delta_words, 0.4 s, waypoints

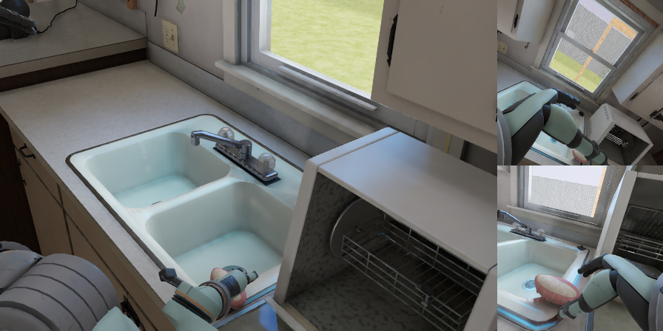R -37 725 742, -15 80 58, 82 -23 52, 66, tips 13 2 106, 18 79 107, 3 82 105. L -402 259 867, 84 27 -47, -45 -15 -88, 81, tips 13 10 103, 18 -89 104, 3 -89 105. Camera 811, 0 52 86, 100 -1 0

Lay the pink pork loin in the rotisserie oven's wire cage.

R right 1 down 36 away 43 tipaway 0 close 32t501512498i500491499m500492500 L right 0 tipaway 0
